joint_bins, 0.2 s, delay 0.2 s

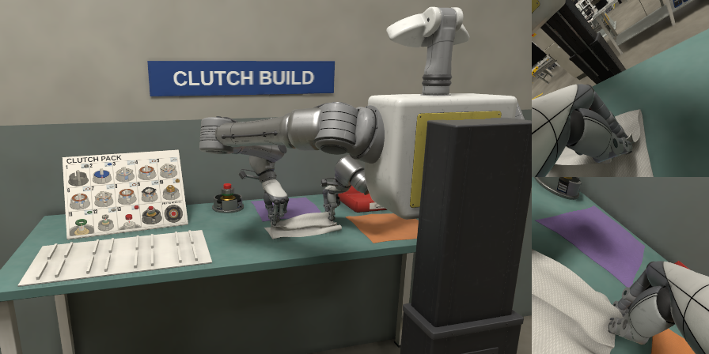R joints 72 24 -97 115 29 -89 116, 531 62 41, 0 -1 -100, 100 0 0, 0, tips 17 40 135, 25 53 135, 7 54 136, -11 46 60. L joints 66 58 -79 97 116 -87 -114, 525 280 41, 1 0 -100, 94 34 1, 0, tips 17 -43 135, 18 -55 135, 7 -49 68, -11 -46 60. Torso joints 811. Base. Camera -825 635 564, 94 -23 -25, -24 -97 0

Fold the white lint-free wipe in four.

130 129 128 136 130 122 132 0 128 128 128 128 128 128 128 128 128 128 128 128 128 134 129 139 129 129 133 0 128 128 128 128 128 128 128 128 128 128 128 128 127 128 128 128
